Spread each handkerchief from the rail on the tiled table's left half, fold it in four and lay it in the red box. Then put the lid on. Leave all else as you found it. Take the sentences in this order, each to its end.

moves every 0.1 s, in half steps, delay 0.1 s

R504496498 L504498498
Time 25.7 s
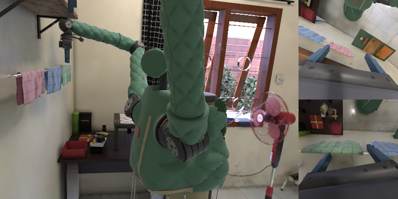C510 R377506578500600500542500409110e481475647 L429454459500600500542500409110e519442380

B498500499
B492499495
B483497489
R510496504 B474496483
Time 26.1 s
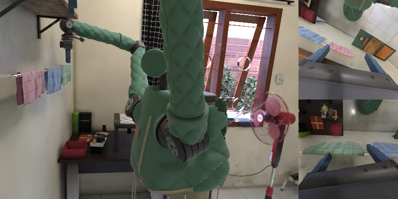C510 R379506580501600500541500409110e483475648 L430454460501600500541500409110e519442381

B466495479
B458494474
B451494469
B445493465
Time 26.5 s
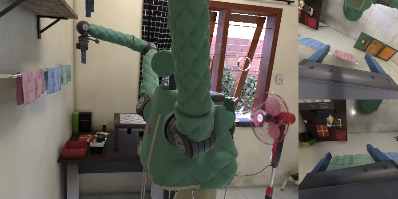C510 R400506600500600500535500406110e506476659 L443453477500600500534500406110e525441390

B439492461
B436492459
B432492457
B430492456
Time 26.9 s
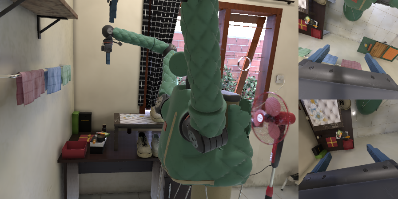C510 R436506628500600500523500403110e545476673 L463454501500600500523500403110e535442404

B428492455
B429492455
B429491455
B433492457
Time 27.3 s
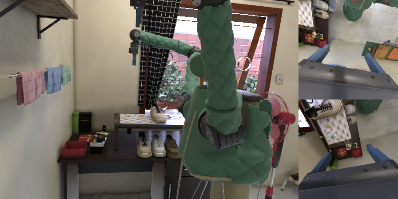C510 R481506655500600500510500401110e595475685 L491454525500600500510500401110e549442420

B437492460
B439492462
B446493466
B452494469
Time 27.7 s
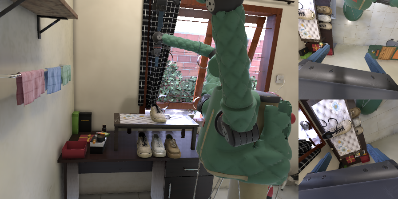C510 R527506676500600500497500400110e649475691 L521454545500600500497500400110e566442435

B460495474
B467496479
B476497485
B483498490
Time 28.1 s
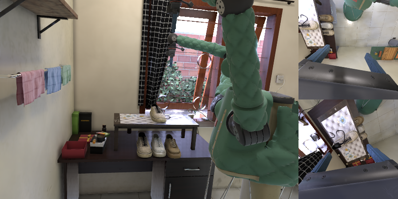C510 R549506683500600500491500400110e670475691 L535453553500600500491500400110e572442440

hold
hold
hold
hold
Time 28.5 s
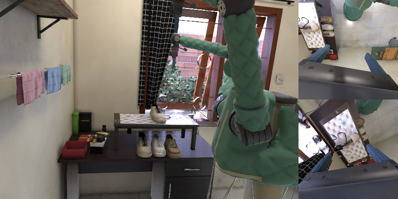C510 R553506684500600500490500400110e677475691 L538454555500600500490500400110e575442441

hold
hold
hold
hold
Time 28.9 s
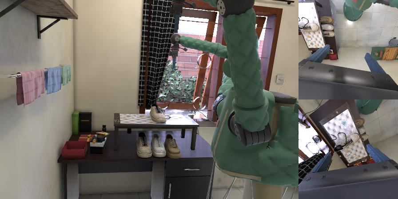C510 R554506684500600500490500400110e678476691 L539453555500600500490500400110e576442441

hold
R493502502503498506500 L496502502506496500500
R486508509509498511500 L495508509510490501500
R475518524515496519500 L488516519520482502500e464518489
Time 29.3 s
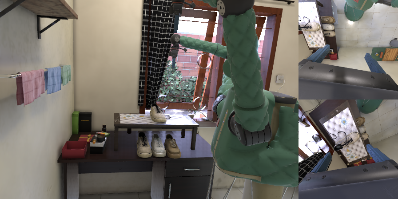C510 R552507685498600501491501400110e678476691 L537454555500600502492502400110e575442441

R465526535520494529500 L478522526528474502500e434536477
R455534546525492534500 L465530535537466499500e431542469
R453534551530490538500 L456532541544462497500e435544467
R457530553531488540500 L455530543545462495500e442546466
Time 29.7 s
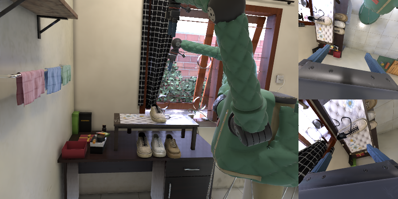C510 R544514694477596516494515401110e680482696 L531460563497597524513524404110e566448435

R464526551530486541500 L452528543546462494500
R474522549530484538500 L451526542545462493500
R479520546528484537500 L445526539546462491500
R483518536527484536500e533564520 L442524536546464491500e485522472
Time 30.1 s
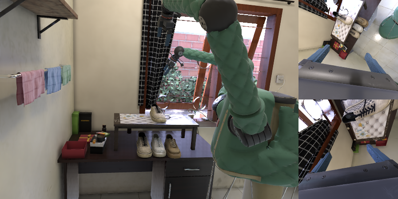C510 R536521706446577532497537407110e689500704 L519467574490583555543554428110e557457426

R484520529524484536500e537562515 L433522531549464491500e488520475
R487522520523482534500 L432522527549466491500e489518479
R489526512521482533460 L427524523549466488460e491514483
R492528503518480533460 L423526519549466488460e497506492
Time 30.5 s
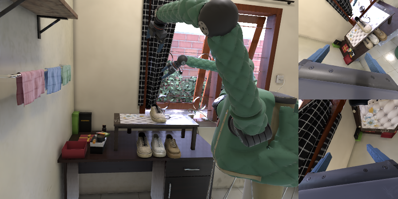C510 R532525711427558535498550413110e696510706 L506472580480564575560568458110e556460421

R491530495515480533460 L421526514549466488460e506496500
R488536483513478531465 L420526510548466490467
R483538474508476529500 L418528506549466491500
R477540466507476528500 L416530499549466491500
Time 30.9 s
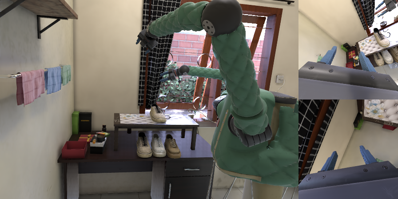C510 R529533710411536527498558419059e703523707 L488478583465538586572569499064e558459420

R470544456505474527500 L413534494551466489500
R460544449504474525500 L413534488551468489500e541440600
R448544444505474524500 L410538482551468492500e495472585
R432542438505476521500 L406542475552468494500e446510556
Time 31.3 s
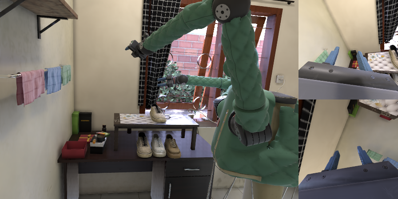C510 R522543701402516510502561421056e702539712 L471486583447510585573556539056e569447434

R421538432504478520500 L407546474549470494500e403544525
R411534431505482518500e392578550 L413546474549472494500e383568509
R404528436508484518500e383546544 L423542478549476497500
R401522442509486517500e373530540 L433540481548480498500
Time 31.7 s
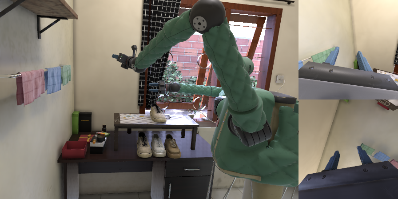C510 R504552687400502496505564424056e683559724 L451496579431484571564532569056e552455438

R397518449511490515500 L440536488548484498500
R391508453511494515500 L446534494545486498500
R382506454512498517500 L446538494544490500500
R376500454515502516500 L446536494545494501500e405590535
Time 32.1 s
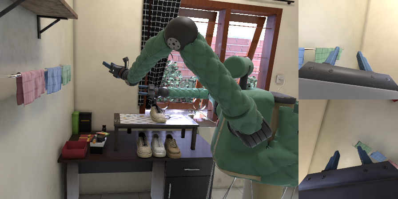C510 R480556677401492488502570429056e656564730 L438504578424465554556505583056e532470442

R375494455515504516500 L446536494545496501500e412592539
R375488455516506518500 L449532496544498502500e420594540
R372486456516508521500 L450532498544500502500e422600543
R374482457518508522500 L452532499543504504500e430598544
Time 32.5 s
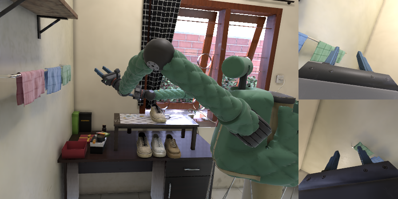C510 R452556668403480489491578438056e623563731 L425512577423449538554478581056e515488447

R377480457519510523500e344510462 L453532500543506507500e435600546
R375478453519512526500e340514453 L450534498544506508500e438606549
R375476447518512528500e341520443 L447536495544508508500e444606552
R377474438520512529500e343526431 L446538494544510508500e450606552
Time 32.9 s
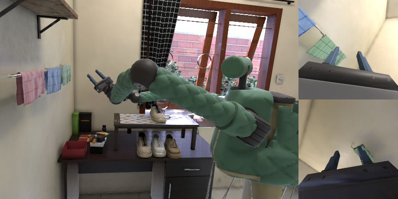C510 R425552658407465492473582450056e592564724 L414520577426437523559456568056e503507453

R384472434520514532500e348528420 L446540491543512510500e455604554
R392474431520514535500e352530410 L446542488540512510500e461606554
R399478423520514537500e354532398 L446544485540514513500e467606557
R406484413519514539500e357534384 L444552478539516514500e471606558
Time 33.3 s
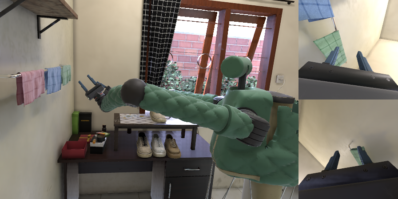C510 R399548644417444492450579465056e561568709 L401530576432427508567442547056e494527462

R411488404519516539500e359534370 L441556473539516514500e477608558
R425494407517516538500e374534368 L442556468534516513500e482602554
R441498410514514535500e389532367 L451552471529514513500e487594559
R461502434510510528500e418526389 L465538476520510511500e492574550
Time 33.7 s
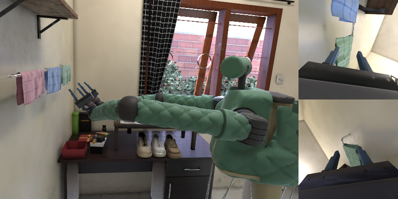C510 R379547622437423491424563483056e530574679 L387544570441420494578441519056e489549472

R480500460505506518500 L481522485513508507500e496554540
R494496480502504510500 L493508490507504504500
hold
R503496497
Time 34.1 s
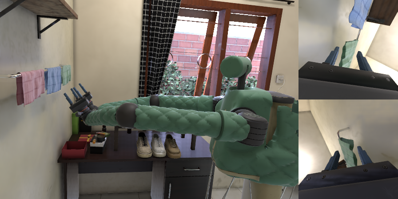C510 R376547616444418490419557487056e524575672 L384547568444418491581443513056e489554475

hold
hold
hold
hold
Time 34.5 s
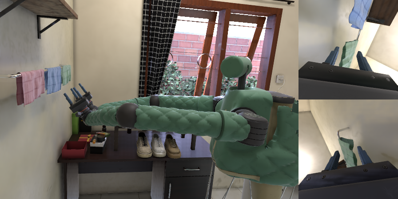C510 R376547616444418491419557487056e524576671 L384548568443418491581443513056e489554475

R506492497 L506492497
hold
R504494498
hold
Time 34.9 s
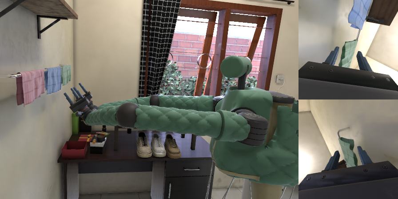C510 R376547616444418491419557487056e524575671 L384547568443418491581443513056e489554475

hold
R501494496500500500480 L501494499500500500480
R501488493 L501490499
R501480490 L500486500
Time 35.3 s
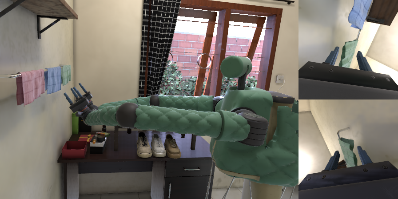C510 R376546616444418491419557487039e524575671 L384546568443418491581443513036e489554475

R499474486 L496482502
R497470486 L492476503
R492466488 L487472502
R488464489 L486470498
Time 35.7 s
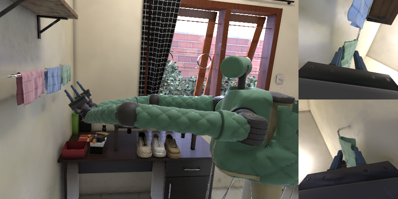C510 R375541614444418491419557487036e523574670 L382543569443418491581443513036e489553476

R485462489 L484468496
R484464491 L484466496
R484468494 L486468495e500508535
R491478495 L490476496e500508535
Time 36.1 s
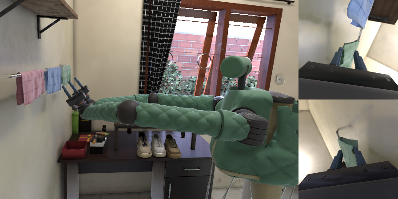C510 R371535613444418491419557486036e521571667 L378537569443418491581443513036e489551478

R496486496 L494484495
R500490497
R501494496
R503496497500500500464 L503498497500500500464
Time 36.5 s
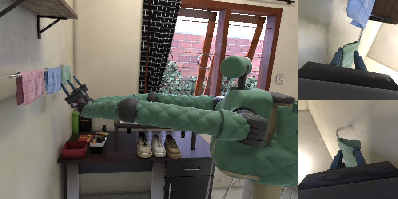C510 R370532613444418491419557487036e519570665 L376535568443418491581443513036e489549479

L503496497
R503496497
hold
hold
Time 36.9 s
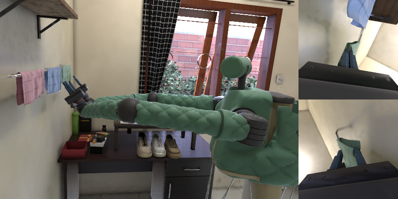C510 R369532612444418491419557486034e519570665 L376535568443418491581443513002e489549479

hold
hold
hold
hold
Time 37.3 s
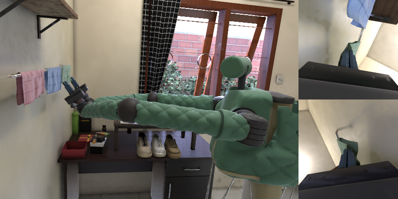C510 R369532612444418491419557487002e519570665 L376535568443418491581443513002e489549479

hold
hold
hold
R504496496 L504496496
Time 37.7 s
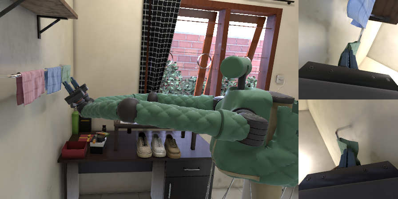C510 R369532612444418491419557487002e519570665 L376535568443418491581443513002e489549479

hold
R504496496
hold
hold
R508492500501500496500 L510492498501500496500
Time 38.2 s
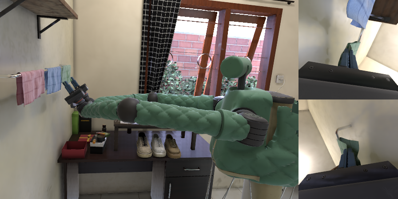C510 R370532612444418491419557486002e519570665 L376535568443418491581443513002e489549479

R516488501501500490500e503496506 L515488498502500491500
R526480505504500481500e517484529 L525478499502500483500
R536476506505500474500 L535470500505500474500
R544472508507500469500 L547462502507500469500
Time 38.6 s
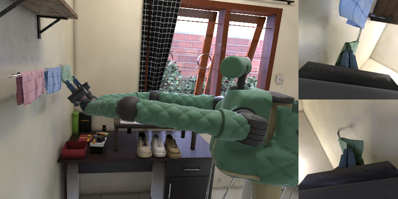C510 R373530613436424490425565487002e523567671 L380532569436424490575435513002e490546474

R551468509506500464500 L554460503506500464500e506474467
R558466510507500463500 L560462503506500462500e505472474
R563466509508500461500 L564460505506500462500e506476476
R564464507508498461500 L564466505507500463500e505482486
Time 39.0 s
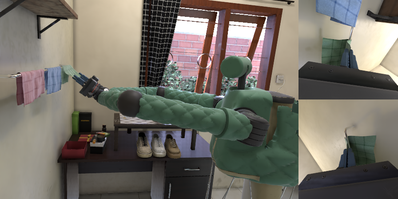C510 R384525616418444488444583491002e536560688 L391525570418445487555417509002e492538464

R564462507506498462500 L565464506507500463500e505480491
R567464510506500462500 L567464504507500463500e505480494
R570464510507500460500e559418533 L571464506507500463500e506480500
R571464508507500460500e559428527 L572464504506500462500e503484503
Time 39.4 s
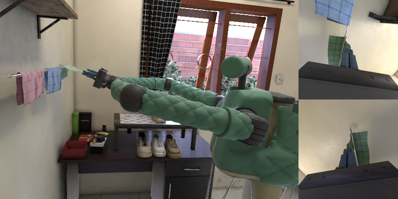C510 R398518618406469485469595495002e551542699 L405518572406469485530405505002e494531458

R571466506506500462500e552436521 L571466503506500462500e503484506
R573470491506500467500e546442515 L573470489506498467500e504484498
R576478477503498473500 L575478474505498474500e505490486
R569488463502500483500 L568486462504500484500e506498473
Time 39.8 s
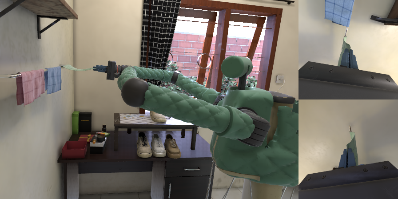C510 R414512619402493484493600499002e565528706 L421512571401494484505400501002e496525456

R561490458501500490500 L559490457e506502467
R544496461501500496500 L545494460
R527496476 L529498475501498499500
R512500490 L514498488
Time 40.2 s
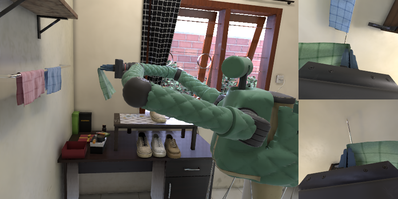C510 R425510611401499484499600500002e570521707 L432510564401499485501400500002e498524448

R506498497
hold
L505496494
L504496493500500500500
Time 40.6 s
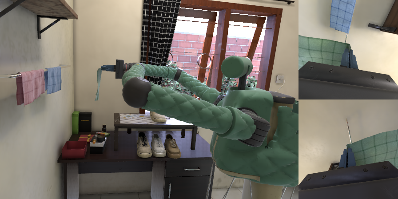C510 R426511611401499484499600500002e571521707 L433511564401500484500400500002e498524447

hold
R503496497
B500500497
B501501489
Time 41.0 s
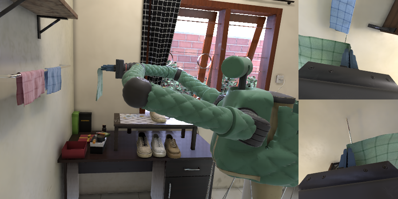C510 R426510610401499484499600500002e571521707 L433510563401500484500400500002e498524447

L504496498 B502502477
B503503465
B504504454
B505505445
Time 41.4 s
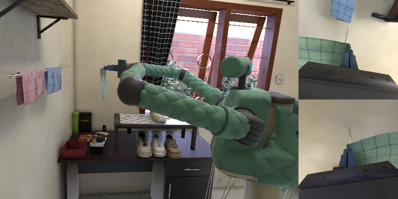C510 R431510627400499492499600500002e581521711 L435510579400500492500400500002e492524456

B506505435
B507506428
B507506425
B507506422
